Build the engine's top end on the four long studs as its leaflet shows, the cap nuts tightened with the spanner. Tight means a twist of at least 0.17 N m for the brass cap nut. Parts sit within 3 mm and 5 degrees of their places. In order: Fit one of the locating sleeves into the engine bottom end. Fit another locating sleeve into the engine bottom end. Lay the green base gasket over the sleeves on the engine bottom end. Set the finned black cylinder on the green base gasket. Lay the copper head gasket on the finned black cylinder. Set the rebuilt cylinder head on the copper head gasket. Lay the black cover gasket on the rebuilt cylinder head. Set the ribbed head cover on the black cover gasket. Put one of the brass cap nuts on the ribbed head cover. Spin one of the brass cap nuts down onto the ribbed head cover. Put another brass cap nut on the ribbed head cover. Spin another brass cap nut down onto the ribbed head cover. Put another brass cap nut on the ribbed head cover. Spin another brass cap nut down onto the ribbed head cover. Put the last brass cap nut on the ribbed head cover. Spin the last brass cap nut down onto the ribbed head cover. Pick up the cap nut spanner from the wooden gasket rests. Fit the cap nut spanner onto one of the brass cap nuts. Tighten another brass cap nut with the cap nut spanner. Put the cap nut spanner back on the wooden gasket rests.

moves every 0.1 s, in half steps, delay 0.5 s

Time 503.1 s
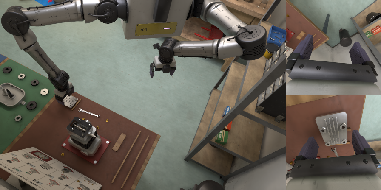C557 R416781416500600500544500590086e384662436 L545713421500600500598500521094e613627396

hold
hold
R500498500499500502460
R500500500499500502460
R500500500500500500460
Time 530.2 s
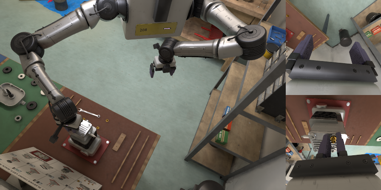C557 R443731347500600500401500513017e395674413 L545713420500600500598500521094e613627396

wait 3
R500498500
hold
hold
R500498500500548500500
R500498500500598500500
R500498500500618500500
R500498500500618500500
R501498498500618500500
R501498498500620500500
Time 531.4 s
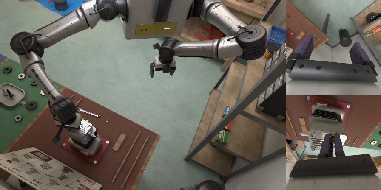C557 R443732347500600500401500515010e395675413 L545713421500600500598500521094e613627396

R501498498500620500500
R500498500500618500500
R500498500500618500500
R501498498500618500500
R501498498500618500500
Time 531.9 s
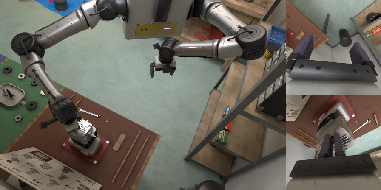C557 R443732347500600500465500594010e396677414 L545713421500600500598500521094e613627396

R501498498501618498500
R501498498501620498500
R501498498500620500500
R501498498500618500500
R501498498498618499500e500504503
